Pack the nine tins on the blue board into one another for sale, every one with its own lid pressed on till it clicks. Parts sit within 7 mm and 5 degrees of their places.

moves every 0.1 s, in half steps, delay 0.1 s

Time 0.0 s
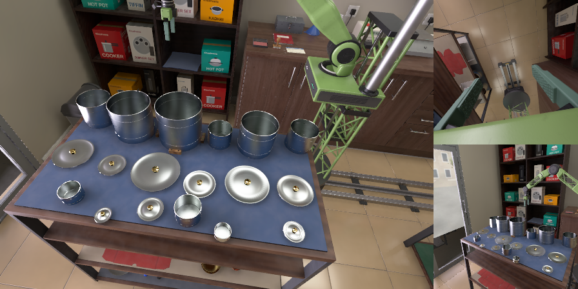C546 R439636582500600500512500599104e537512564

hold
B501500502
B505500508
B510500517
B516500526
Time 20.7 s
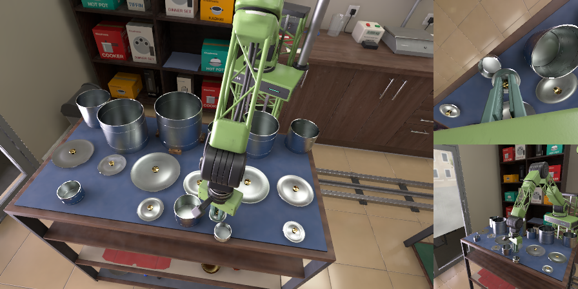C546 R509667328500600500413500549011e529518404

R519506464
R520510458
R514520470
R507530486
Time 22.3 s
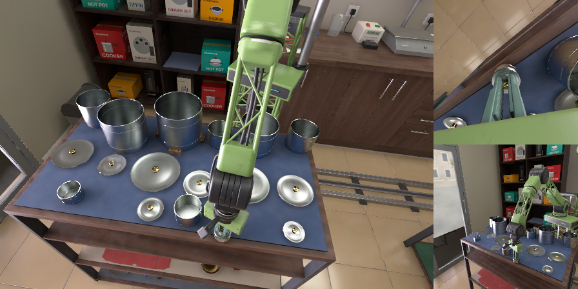C546 R513676320500600500413500549011e531528397

R494444502
R477414506
R456408510
R433428516
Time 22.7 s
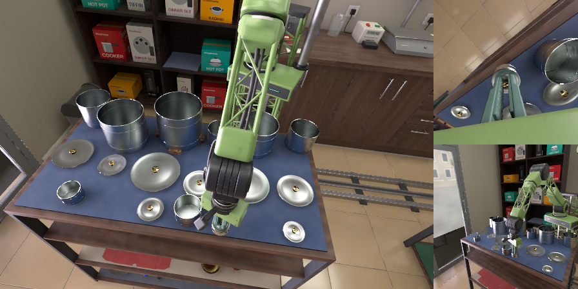C546 R510663321500600499413500549011e531522401

R413452523
R399478526
R392492526
R392500526
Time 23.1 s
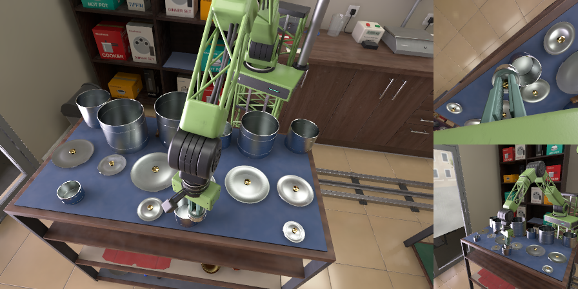C546 R491654326500600500413500549011e521516409

R392502526
R392500526
R392500526
R392504526
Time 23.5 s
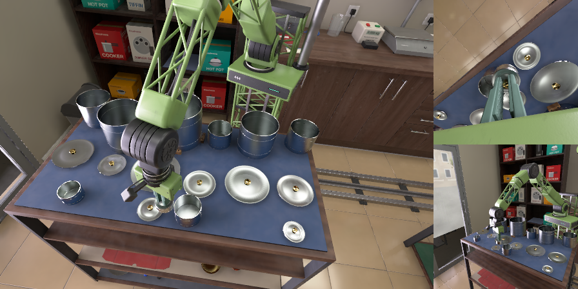C546 R467654331500600500413500549011e507518413

R392506526
R392506526
R392504526
R392504526
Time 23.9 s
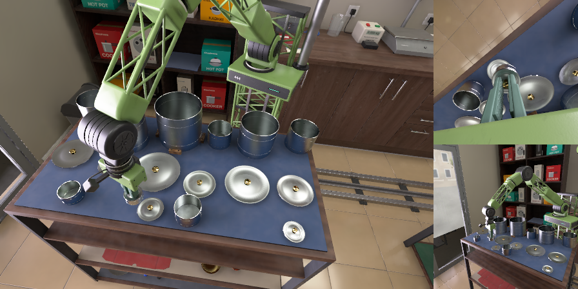C546 R443655337500600500413500549011e493522416

R392506526
R392506526
R392506526
R392506526
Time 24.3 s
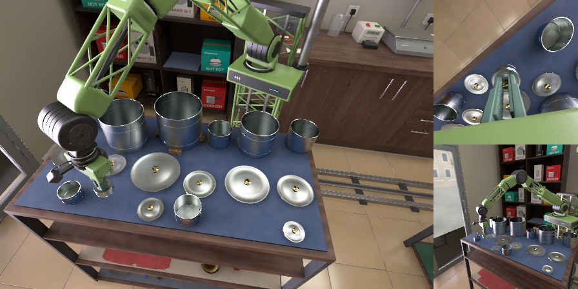C546 R420656343500600500413500549011e479528420

R394506525
R403506523
R416504520
R440502515
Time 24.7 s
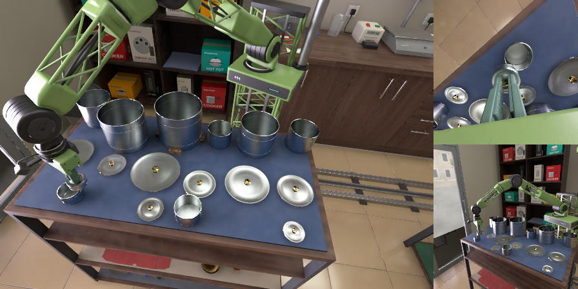C546 R398657348500600500413501549011e465537424

R464502509
R484500503
hold
hold
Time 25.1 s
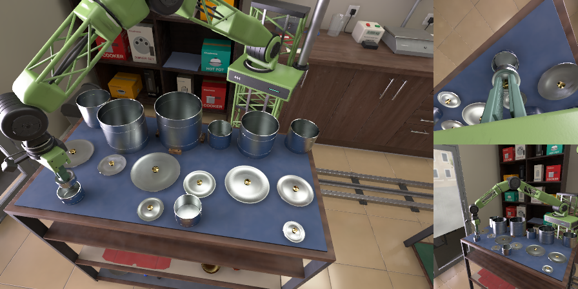C546 R391658350500600500413500549011e460541426

R500500500
R499502498
R495506494
R493512488
R493522488
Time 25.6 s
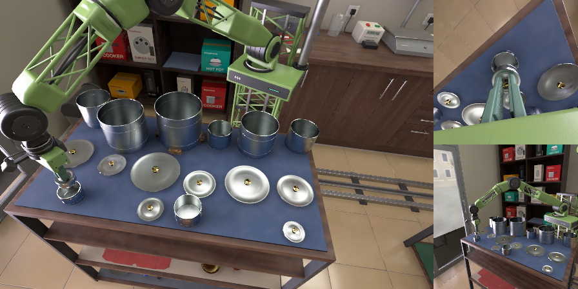C546 R390658349500600500413500549011e460542425

R495530491
R496534495
R499538498
R500542500
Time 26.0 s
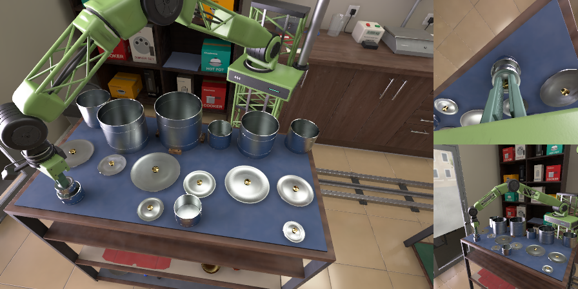C546 R389664347500600500413500549011e458547423

R500542500
R500534500
R500526500
R500520500
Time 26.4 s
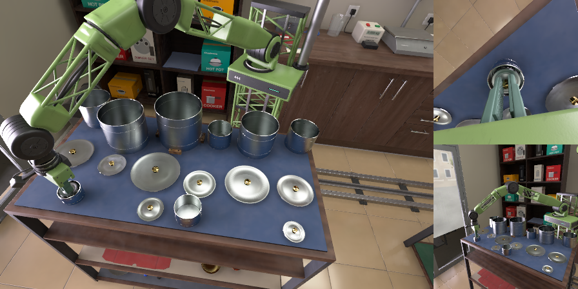C546 R389673347500600500413500549011e457552422

R500518500
hold
hold
R501504502
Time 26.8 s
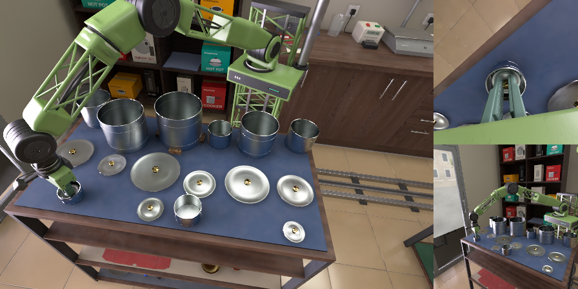C546 R389675347500600500413500549011e456553421

R501502502500500500510
R500500500502500499507
hold
R500504500
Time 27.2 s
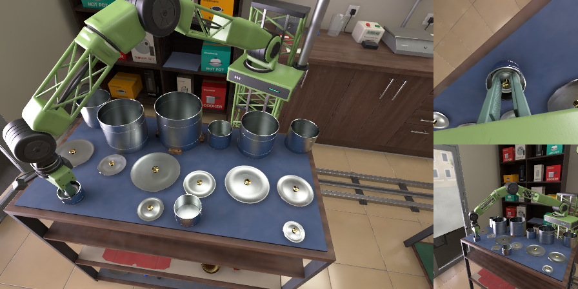C546 R389675347500600500413500549019e456553421

R500502500
R500492500
R501480502
R509460505
R520448512500500500511
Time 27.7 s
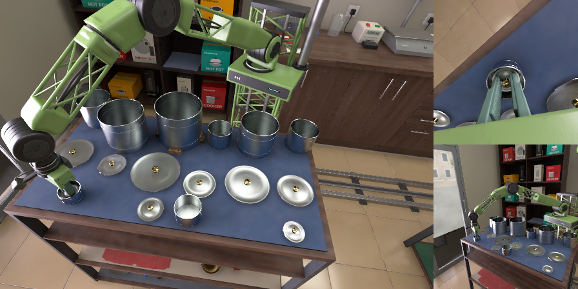C546 R389673348500600500413500549019e457552422

R543456527
R563470542
R577482550
R586486554500500500500
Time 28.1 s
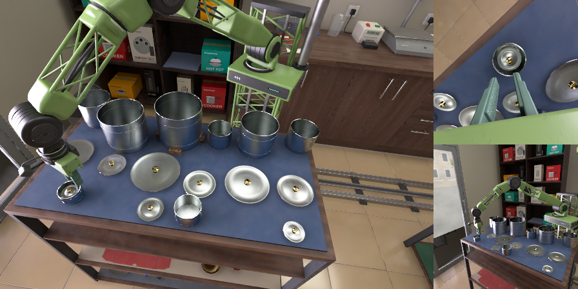C546 R398664353500600500413500549030e462538426

R588488557
R585488557
R577490550
R566492542
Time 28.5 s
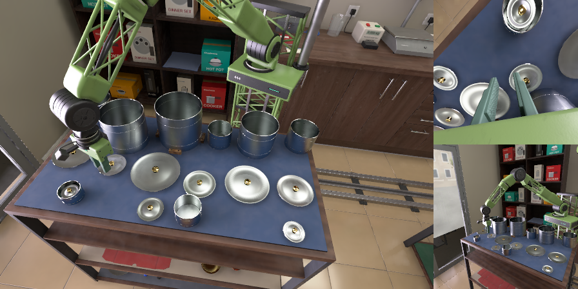C546 R416662365500600499413500549030e472521431

R547494529
R528496518
R512500508
hold
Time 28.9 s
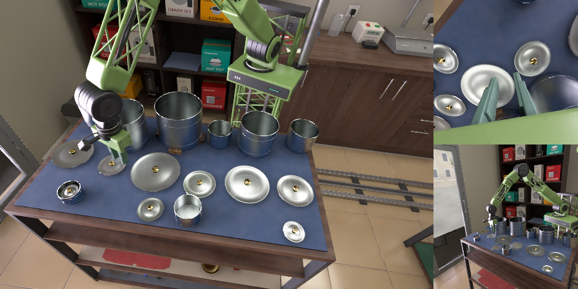C546 R427660372500600500413500549030e478513434

R500500500
hold
B500501501
B497506507
B493517520
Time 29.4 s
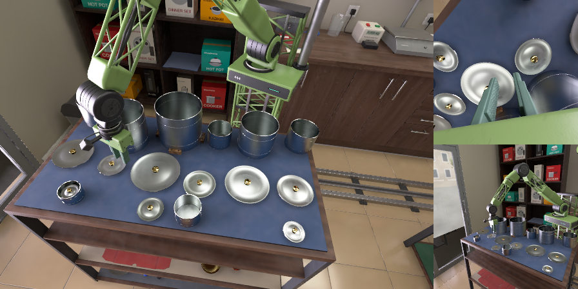C546 R428660372500600500413500549030e478513434

B489529535
B484540548
B483548557
B484554563
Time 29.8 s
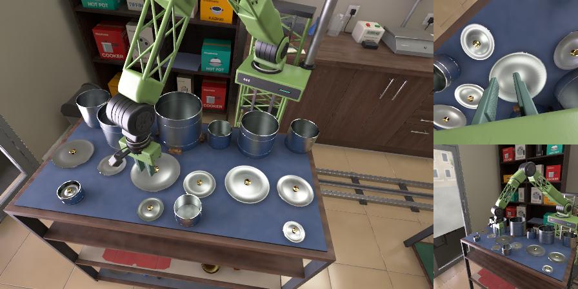C546 R457660358500600500408500540030e502513425

B485557566
B488557565
B492554561
B496547553
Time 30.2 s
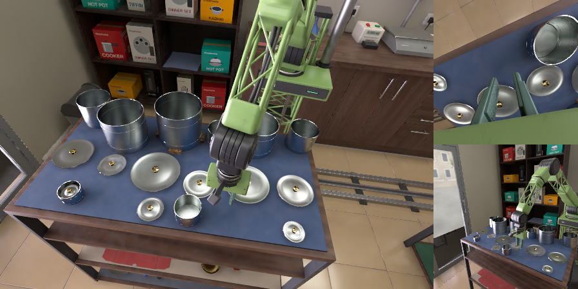C546 R522660335500600500402500522030e553513408

B498537542
B499525529
B500512515
hold
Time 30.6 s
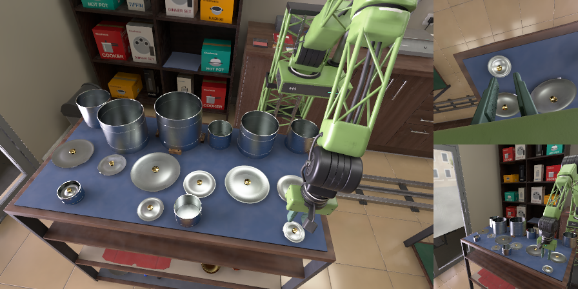C546 R566660324500600500400500509030e589513400

hold
hold
hold
hold
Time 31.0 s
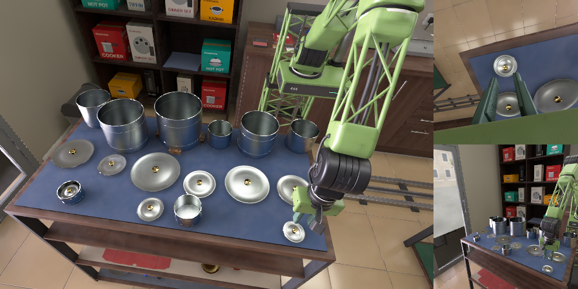C546 R570660323500600500400500508030e590513400

hold
R500496500
hold
R501510502
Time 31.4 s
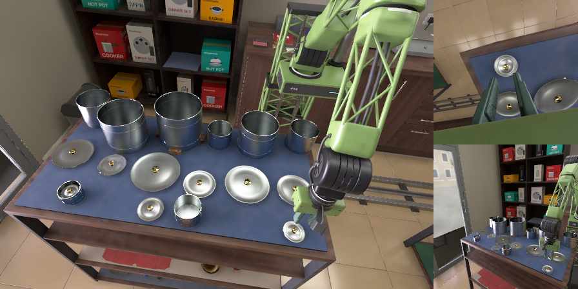C546 R570660323500600500400500508030e590513400

R501528502
R501544502
R501548504
R501540502
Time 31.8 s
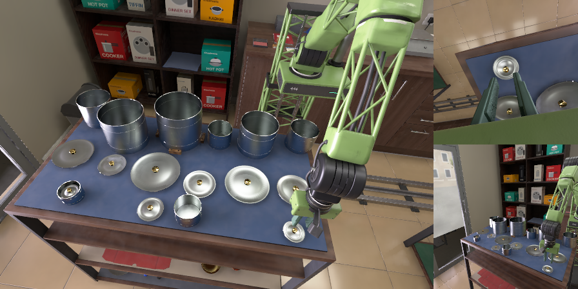C546 R570666323500600500400500508030e590516398

R501524502
R501512502
hold
hold
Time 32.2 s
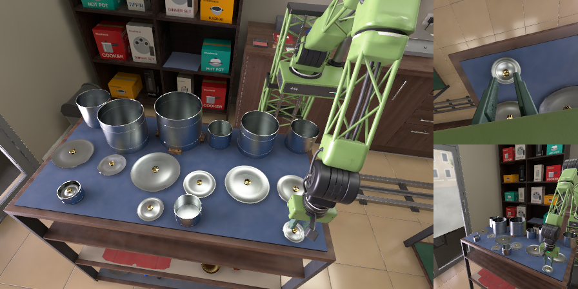C546 R571671323500600500400500508030e589519395

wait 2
R500510500
R500520500
R499532498
R499534498
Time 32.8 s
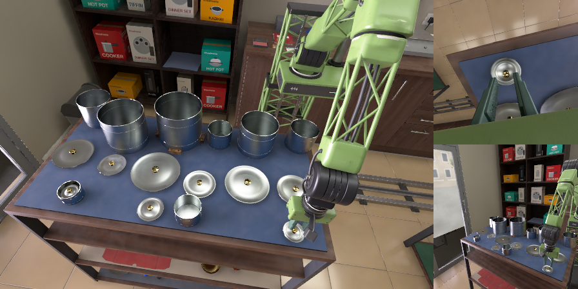C546 R571673323500600500400500508030e589521394

R500530500
R500524500500500500485
R500514500
R500508500
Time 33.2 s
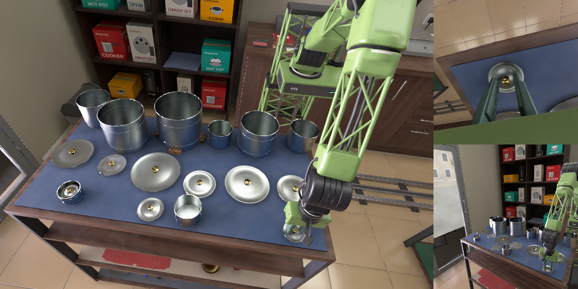C546 R571680323500600500400500508026e588525392

hold
R500500500500500500486
hold
hold
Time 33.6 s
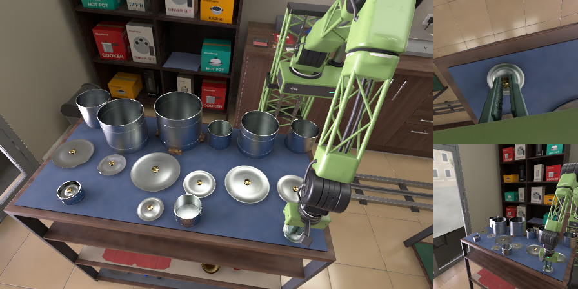C546 R571681323500600500400500508014e588526391

hold
hold
hold
R500490500
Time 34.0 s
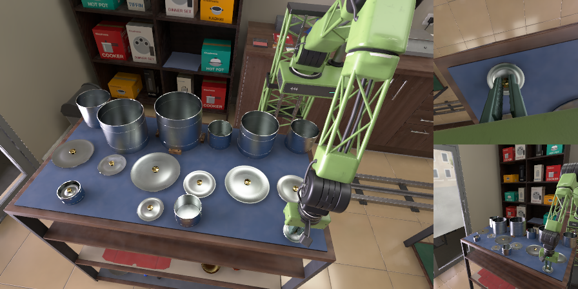C546 R571681323500600500400500508013e588526391

R500476500
R500450500
R500432500
R500424500
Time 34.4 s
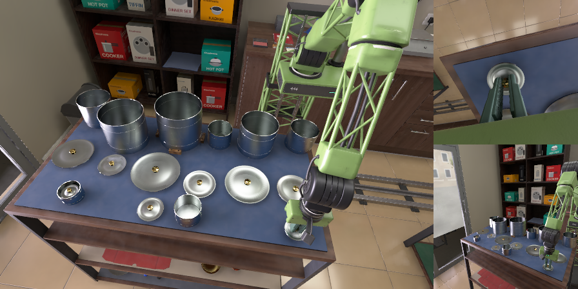C546 R571675323500600500400500508013e589522394

R500426500
R500446500
R500466500
R500486500
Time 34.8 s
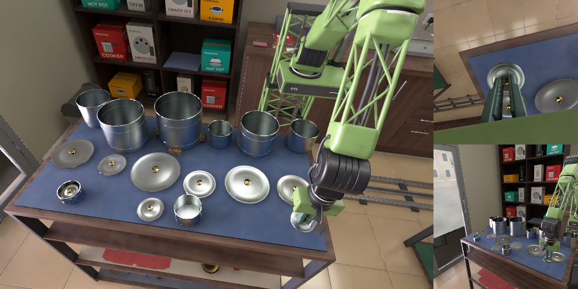C546 R571660323500600500400500508013e591513400

hold
hold
hold
hold
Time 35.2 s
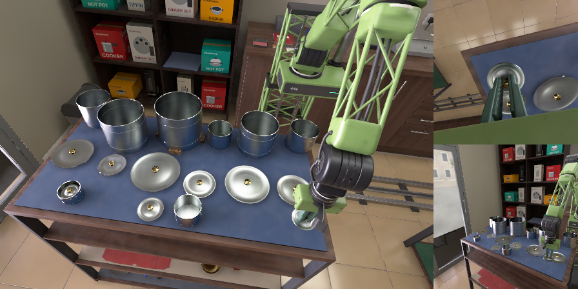C546 R571658323500600500400500508013e591512401

B500499499
B500494492
B500484478
B499473462
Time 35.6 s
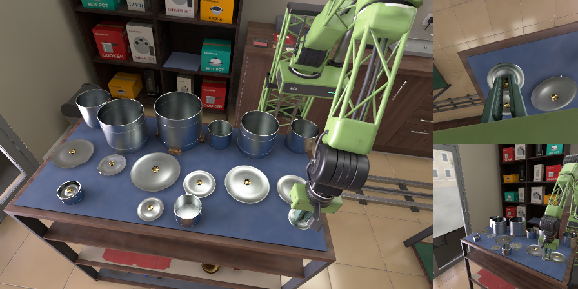C546 R566658324500600500400500509013e589512401

B499464448
B501457438
B504452432
B506451430
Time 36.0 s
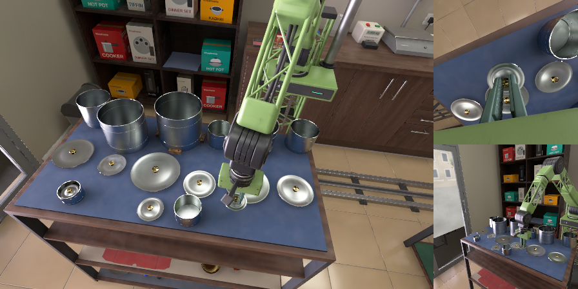C546 R522658336500600500403500523013e554512410

B507453432
B509458438
B510465448
B509474460
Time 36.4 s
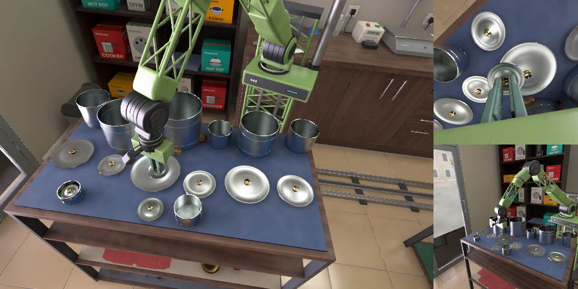C546 R454658364501600500410501544013e506512427

B506485475
B502494490
hold
hold
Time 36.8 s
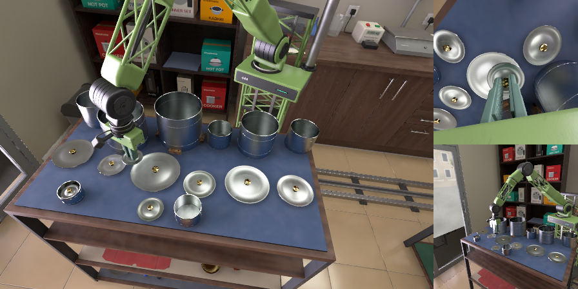C546 R437658374500600500413500550013e488512435

hold
hold
hold
hold
R495492497
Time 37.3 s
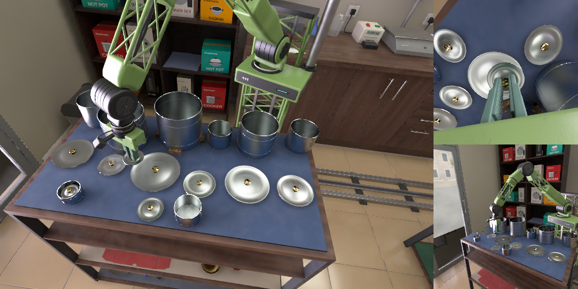C546 R437658373500600500413500550013e489512435

R488486492
R471492478
R452506462
R431518446
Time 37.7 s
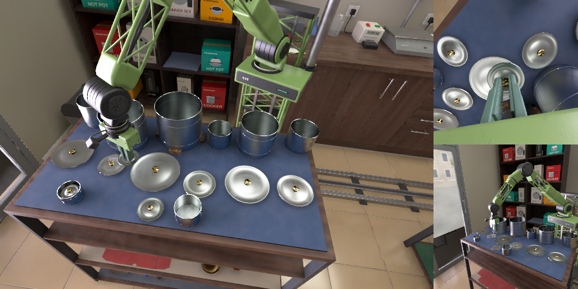C546 R432657370500600500413500550013e487513435

R423522439
R424520441
R435518447
R454512463
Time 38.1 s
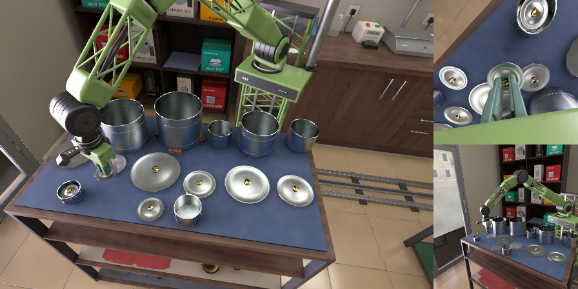C546 R416661357501600500413500550013e479528428

R471508478
R487504490
hold
hold
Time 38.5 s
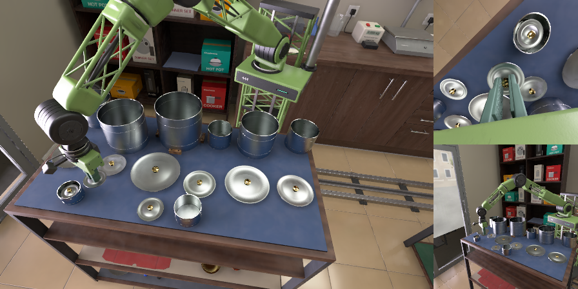C546 R411663353500600500413500550013e475535425

hold
hold
R490500498
R478500495
R455502490
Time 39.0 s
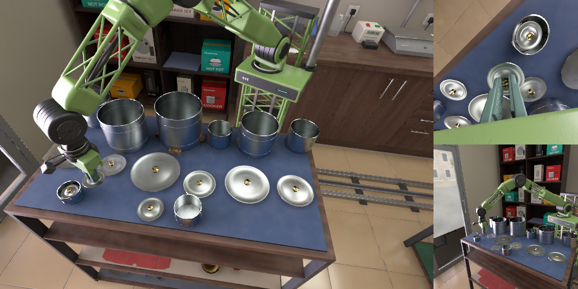C546 R410662353500600500413500550013e475536425

R437502487
R426502484
R428502482
R444510487
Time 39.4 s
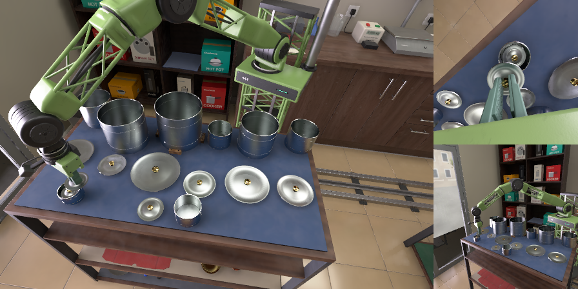C546 R396663350501600500413500550013e468545424

R465520493
R483524496
R496528498
R500524500
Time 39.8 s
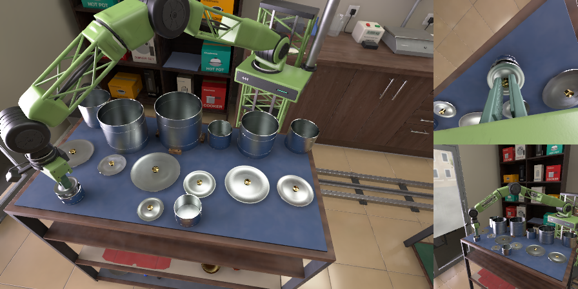C546 R389667348500600500413500550013e463555423

R500520500
R500522500
R500524500
R500524500
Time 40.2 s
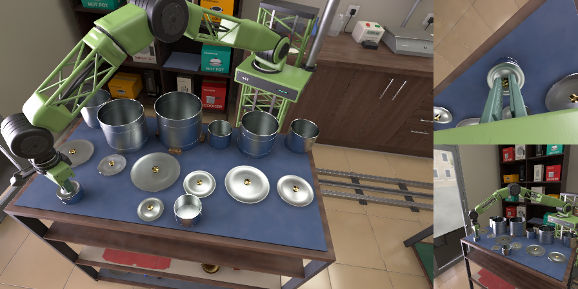C546 R389671348500600500413500550013e462557423

R500530500
R502532499
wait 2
R500520500
R500506500
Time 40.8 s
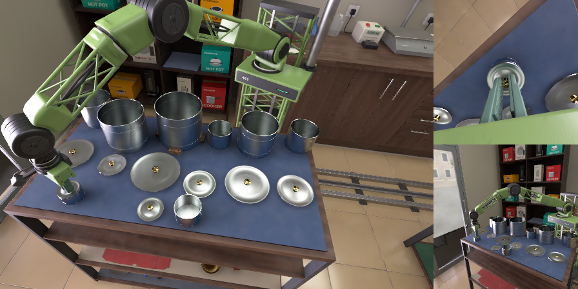C546 R389671348500600500413500550013e462558422

R503480500
R507456499
R526446499
R548458501
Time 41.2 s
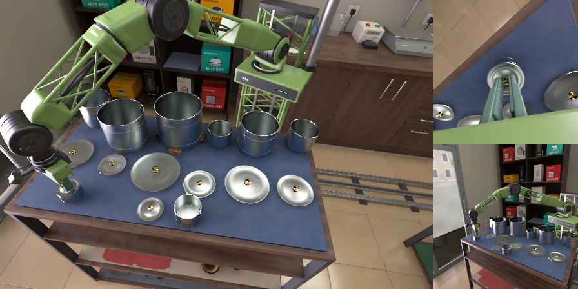C546 R390667348500600500413500550013e463555423

R574470501
R592476501
R602480501
R605480501
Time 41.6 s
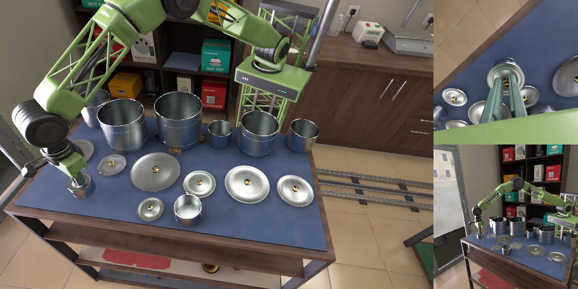C546 R405660348500600500413500550013e472540424

R605480501
R605478501
R605480501
R605480501
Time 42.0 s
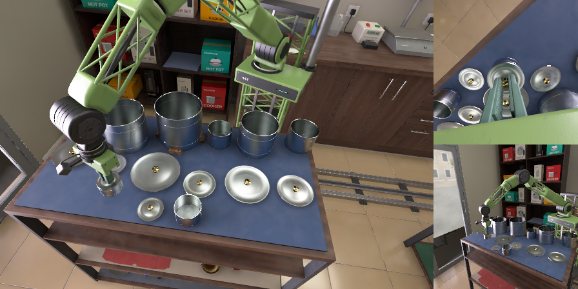C546 R428656348500600500413500550013e486526423

R605480501
R605480501
R605482501
R602482501
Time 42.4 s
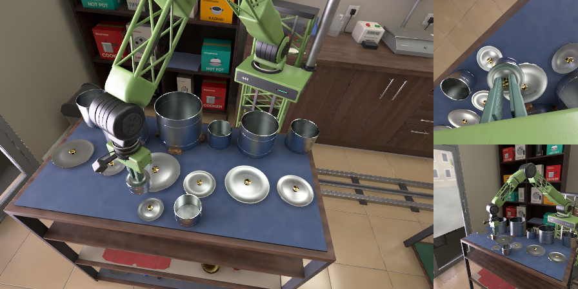C546 R448652349500600500413500550013e500515424

R592486501
R579488501
R557494499
R534494500
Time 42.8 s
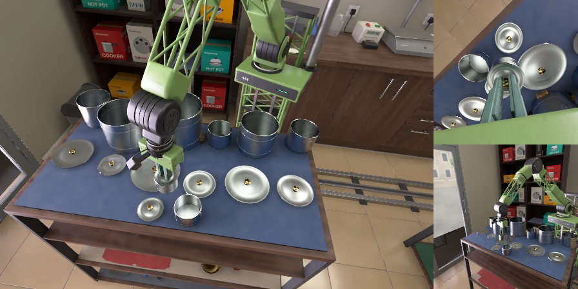C546 R471649349500600500413500550013e512507424

R516498500
hold
hold
hold
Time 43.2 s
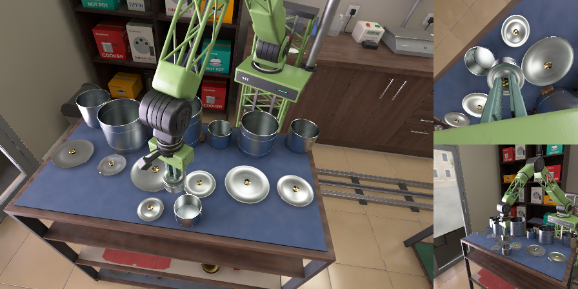C546 R476648349500600500413500550013e515506424

R502500499
R508500491
R517500480
R532500460
